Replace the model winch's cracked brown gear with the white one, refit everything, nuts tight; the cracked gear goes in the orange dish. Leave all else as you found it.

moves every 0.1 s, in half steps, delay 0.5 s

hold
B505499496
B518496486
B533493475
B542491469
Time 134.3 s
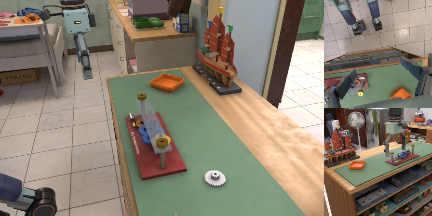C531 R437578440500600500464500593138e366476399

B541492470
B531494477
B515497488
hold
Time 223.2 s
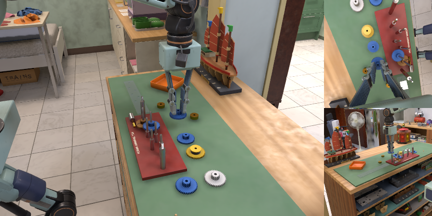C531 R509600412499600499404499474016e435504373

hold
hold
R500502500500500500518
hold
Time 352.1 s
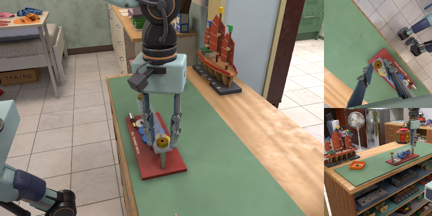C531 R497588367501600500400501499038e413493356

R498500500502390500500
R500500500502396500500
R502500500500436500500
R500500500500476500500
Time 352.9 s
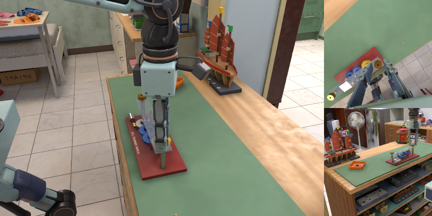C531 R497588367500600501504501400039e414502343

R500500502500500500500
hold
hold
hold
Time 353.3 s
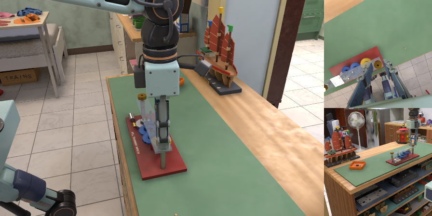C531 R497588367500600501509501400039e414502342

R500498500500508500500
R500498500500546500500e499492508
R500500500500588500500
R500500500500608500500
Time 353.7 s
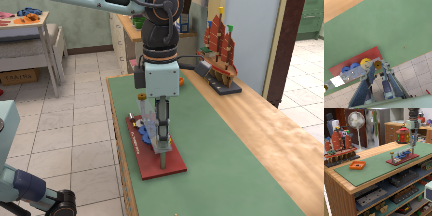C531 R497589367500600501509501400024e414502342

R500500500498610500500
R500500500498612500500
R500500500498614500500e500480533
R500500500498612500500
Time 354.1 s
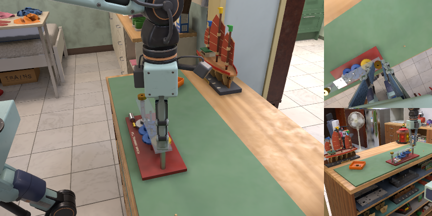C531 R497589367500600501485501401024e414500345

R500500500500614500500
R500500500500612500500
R500500500498612500500
R500500500498612500500
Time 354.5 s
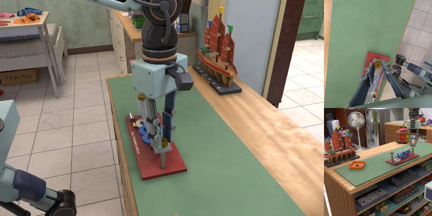C531 R497589367500600501417501444024e413495352

R500500500500612500500e503492526
R500500500500614500500
R500500500500612500500
R500500500500612500500
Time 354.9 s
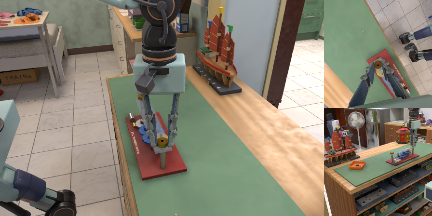C531 R497589367501600500403501524024e414491360

R500498500498614500500
R500498498498614500500e504496520
R500498498500610500500
R500500498500612500500
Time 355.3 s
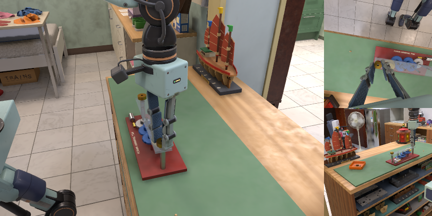C531 R497589367500600500453500588024e414489366

R500500498498612500500
R500498498498614500500
R500498498498612500500
R500498498498612500500
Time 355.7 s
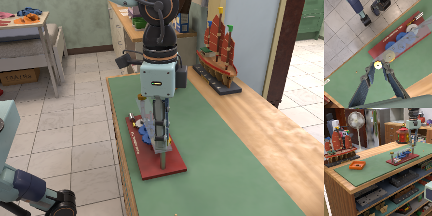C531 R497589367500600500535500594024e415488371

R500498498498612500500
R500498498498610500500e504500513
R500498498498612500500
R500498498498612500500
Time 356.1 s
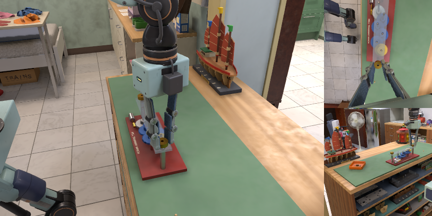C531 R497589367500600500593500537024e416487376

R500498498498612500500
R500498498500612500500
R500498498500604500500
R500498498498566500500
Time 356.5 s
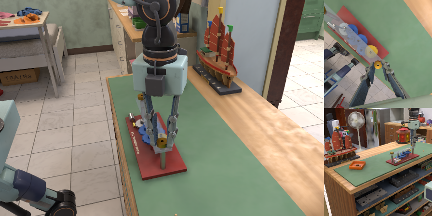C531 R497589367500600500590500456024e416487380

R500498498498524500514
hold
hold
hold
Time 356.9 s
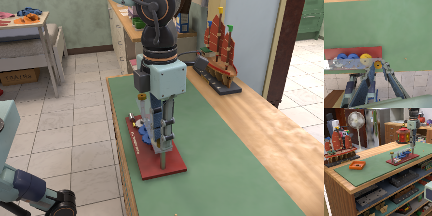C531 R497589367500600501528501404024e417487384

R500502502500492500500
R500502500500452502500
R500500500500412502500e498502478
R500500500502392500500
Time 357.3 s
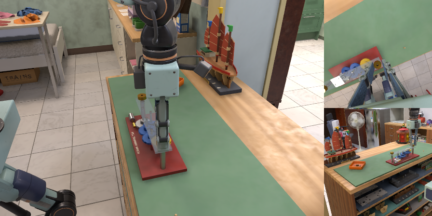C531 R497588367500600500508500400039e417487385

R500500500502388500500
R500500500500388500500
R500500500500386500500
R500500500500388500500
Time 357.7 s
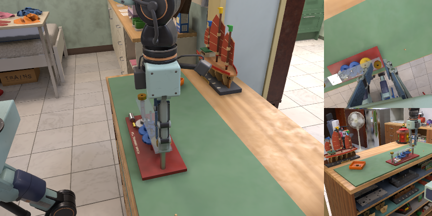C531 R497589367499600500532500405038e417487383

R500500500500390500500
R500502500500388500500e497502474
R500500500502388502500
R500500500502388502500
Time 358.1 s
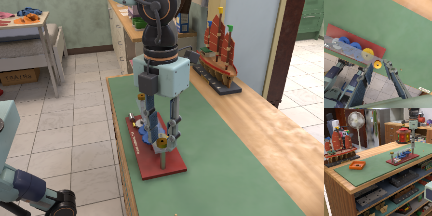C531 R497589367500600500592500460038e416487379

R500500502500386500500
R498500500500386500500
R500500500500390500500
R500500500502388500500e497506470
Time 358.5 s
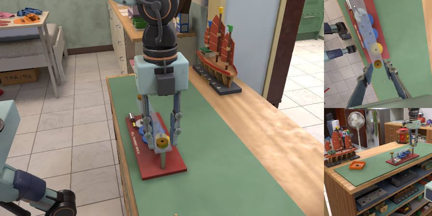C531 R497589367500600499591500540038e416488374

R500500500500388500500
R500500498500388500500
R500500502500390502500
R500500500500388502500
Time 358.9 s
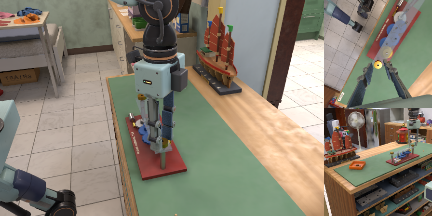C531 R497589367500600499530501595039e415488370

R500500500500388500500e496512466
R500500500500388500500
R500500500502388500500
R502500502502388500500
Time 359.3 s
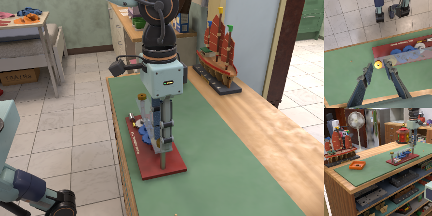C531 R497589367500600500450500586038e414489364

R500500500500388500500
R500500500500386500500e501520463
R500502500500388500500
R500502500500388500500
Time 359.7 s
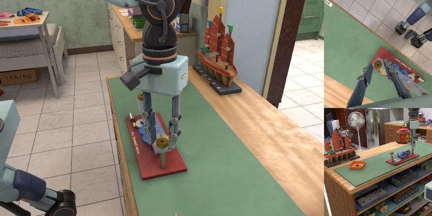C531 R497589367500600500402500520038e414492357

R498500500500388500500
R500500500500388500500
R500500500500396502500e506530464
R500500502500434502500
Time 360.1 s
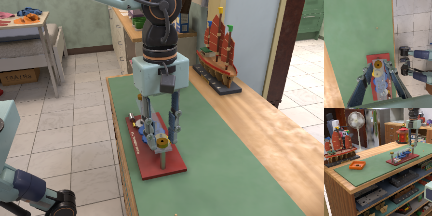C531 R497589368500600500420501441038e414496350

R500500500500476500500
R500500500
hold
R500500500500500500477
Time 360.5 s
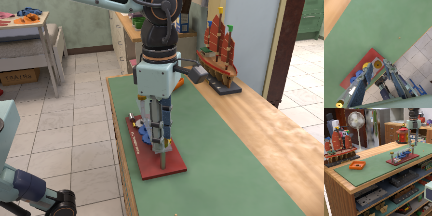C531 R497589367500600500489500401039e414501343

hold
hold
hold
hold
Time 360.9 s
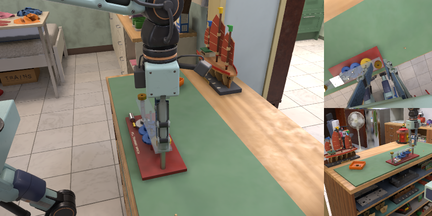C531 R497589367500600500509500400039e414502342

hold
hold
hold
hold
hold
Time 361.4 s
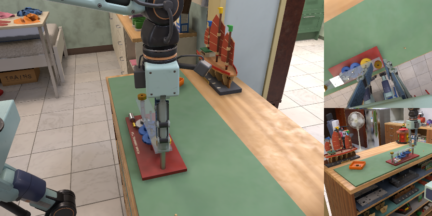C531 R497589367500600500509500400038e414502342

R500500500500508500500
R500500500500546500500
R500500500500588500500
R500500500500608500500
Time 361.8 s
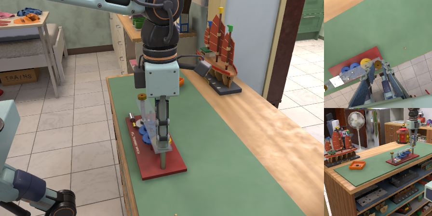C531 R497589367500600500509500400024e414502342

R500500500500612500500
R500500500500612500500e498480531
R500500500500612500500
R500500500500614500500
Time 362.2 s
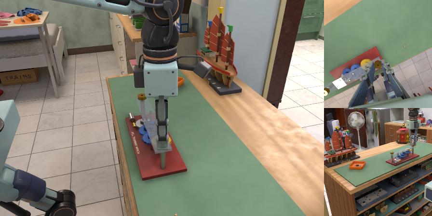C531 R497589367500600500486500401024e414500345

R500500500498612500500
R500500500498612500500
R500500500498612500500e501488528
R500500500498612500500
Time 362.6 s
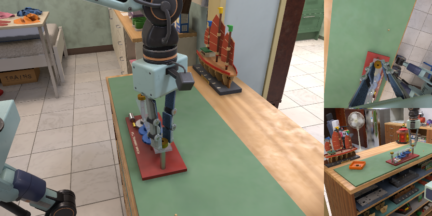C531 R497589367500600501417500444024e414495352

R500500500498612500500
R500500500498612500500
R500500500500612500500
R500500500500612500500
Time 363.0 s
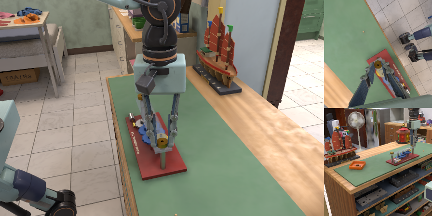C531 R497589367500600500403500524024e414491359

R500500498498612500500e504496522
R500500498498612500500
R500500498498614500500
R500500498498610500500
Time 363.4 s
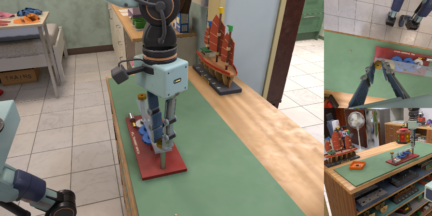C531 R497589367500600500452500588024e414489366

R500500498498612500500
R500500498498610500500
R500500498498612500500e505498515
R500500498498614500500
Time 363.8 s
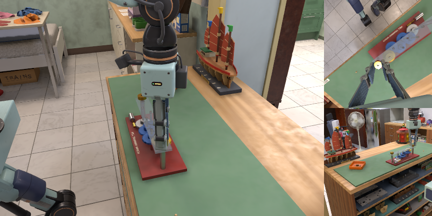C531 R497589367500600500534500594024e415488371

R500500498498612500500
R500500498498610500500
R500500498498612500500
R500500498498612500500
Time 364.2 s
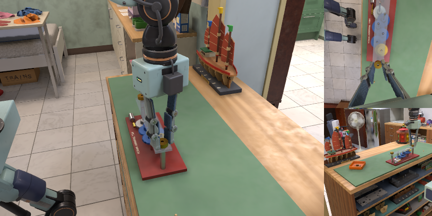C531 R497589367500600500592500539024e416487376

R500500498498606500500
R500500498500578500500
R500500498500548500500
R500500498498534502500
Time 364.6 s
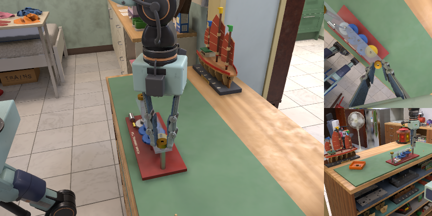C531 R497589367500600500591500458024e416487380

R500500498498532502500e502502498
R500500498500532500500
R500500498500532500500
R500500498500532500500
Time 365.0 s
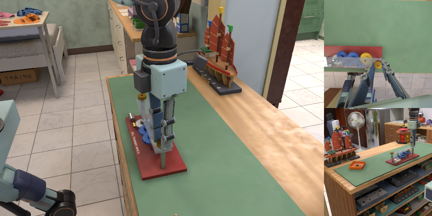C531 R497589367500600501544500410024e417487384

R500500498500532500500
R500500498500530500500
R500500498500530500500
R500500498498524500500
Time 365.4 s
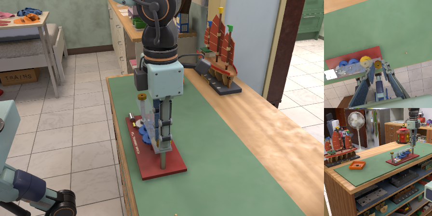C531 R497589367500600501521501402024e417487384

R500500498498516500500e504500513
R500500500500494500500e500500498
hold
hold
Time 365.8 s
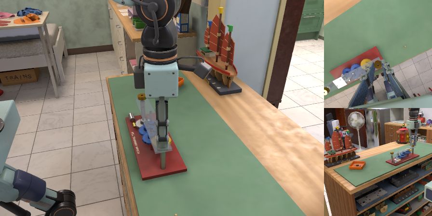C531 R497589367500600501498501400024e417487385

hold
hold
R500500500500498500521
hold
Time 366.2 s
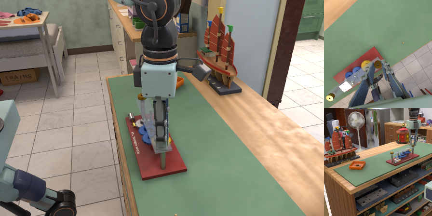C531 R497589367500600500493500400024e417487385

hold
hold
hold
R500500500
R500492500
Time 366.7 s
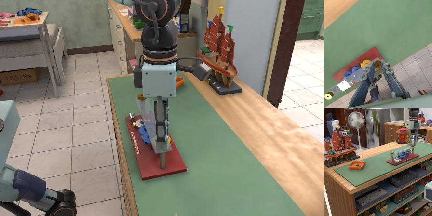C531 R497589367500600500494500400029e417487385

R500478500
R500454500500500500525
R500428500
R500414500500500500540
R500414500500500500540
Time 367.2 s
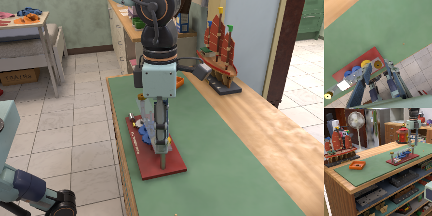C531 R497589367500600501494501400046e417487385

R500434500500500500535
R500456500
R500476500
hold
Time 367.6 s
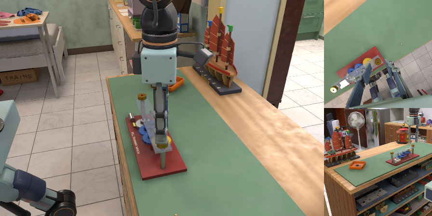C531 R497577367500600501494501400059e413485386

hold
hold
hold
hold
